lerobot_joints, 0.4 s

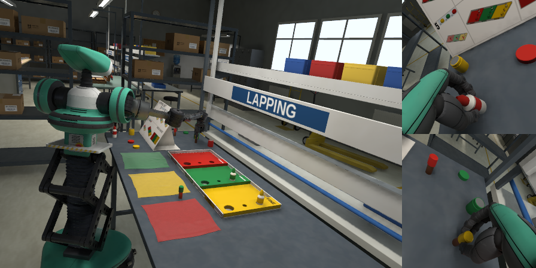R joints 64 63 -51 47 94 -55 -35, 581 -580 902, 1 1 -100, 99 13 1, 15, tips 15 29 124, 24 59 126, 6 58 125, -10 41 57, -21 40 52. L joints 71 40 -79 113 51 -61 35, 464 4 894, -1 -1 -100, -76 65 0, 23, tips 15 -26 124, 24 -64 125, 6 -64 126, -10 -41 57, -22 -40 52. Torso joints 263. Base. Camera -1401 -720 1491, 96 5 -27, 9 -99 11
{"right_j1.pos": 64.3, "right_j2.pos": 63.0, "right_j3.pos": -51.4, "right_j4.pos": 47.1, "right_j5.pos": 94.2, "right_j6.pos": -55.4, "right_j7.pos": -34.8, "right_grip.pos": 15, "right_thumb_x.pos": 14.8, "right_thumb_y.pos": 28.8, "right_thumb_z.pos": 124.2, "right_index_x.pos": 24.2, "right_index_y.pos": 58.6, "right_index_z.pos": 126.1, "right_middle_x.pos": 6.0, "right_middle_y.pos": 58.3, "right_middle_z.pos": 124.7, "right_ring_x.pos": -9.6, "right_ring_y.pos": 40.7, "right_ring_z.pos": 57.2, "right_little_x.pos": -21.2, "right_little_y.pos": 40.4, "right_little_z.pos": 51.9, "left_j1.pos": 71.1, "left_j2.pos": 39.7, "left_j3.pos": -79.0, "left_j4.pos": 113.0, "left_j5.pos": 50.6, "left_j6.pos": -60.8, "left_j7.pos": 35.3, "left_grip.pos": 24, "left_thumb_x.pos": 15.4, "left_thumb_y.pos": -26.4, "left_thumb_z.pos": 124.3, "left_index_x.pos": 23.8, "left_index_y.pos": -64.3, "left_index_z.pos": 125.2, "left_middle_x.pos": 6.2, "left_middle_y.pos": -64.4, "left_middle_z.pos": 125.5, "left_ring_x.pos": -10.2, "left_ring_y.pos": -41.3, "left_ring_z.pos": 56.6, "left_little_x.pos": -21.5, "left_little_y.pos": -40.5, "left_little_z.pos": 51.7, "t1.pos": 263.0, "forward.pos": 0.0, "left.pos": 0.0, "turn_left.pos": 0.0}

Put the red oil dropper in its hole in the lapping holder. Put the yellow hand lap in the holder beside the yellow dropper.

{"right_j1.pos": 66.4, "right_j2.pos": 65.1, "right_j3.pos": -50.7, "right_j4.pos": 49.8, "right_j5.pos": 93.1, "right_j6.pos": -58.9, "right_j7.pos": -33.2, "right_grip.pos": 0, "right_thumb_x.pos": 16.8, "right_thumb_y.pos": 39.7, "right_thumb_z.pos": 121.1, "right_index_x.pos": 22.2, "right_index_y.pos": 51.4, "right_index_z.pos": 123.1, "right_middle_x.pos": 6.0, "right_middle_y.pos": 55.3, "right_middle_z.pos": 123.1, "right_ring_x.pos": -10.7, "right_ring_y.pos": 43.1, "right_ring_z.pos": 55.7, "right_little_x.pos": -21.1, "right_little_y.pos": 41.0, "right_little_z.pos": 51.1, "left_j1.pos": 73.3, "left_j2.pos": 40.0, "left_j3.pos": -77.1, "left_j4.pos": 114.5, "left_j5.pos": 53.6, "left_j6.pos": -63.6, "left_j7.pos": 34.9, "left_grip.pos": 9, "left_thumb_x.pos": 16.1, "left_thumb_y.pos": -37.8, "left_thumb_z.pos": 120.8, "left_index_x.pos": 22.8, "left_index_y.pos": -57.7, "left_index_z.pos": 123.5, "left_middle_x.pos": 6.1, "left_middle_y.pos": -57.8, "left_middle_z.pos": 123.3, "left_ring_x.pos": -10.2, "left_ring_y.pos": -43.3, "left_ring_z.pos": 55.6, "left_little_x.pos": -21.5, "left_little_y.pos": -41.5, "left_little_z.pos": 50.7, "t1.pos": 263.0, "forward.pos": 0.0, "left.pos": 0.0, "turn_left.pos": 0.0}
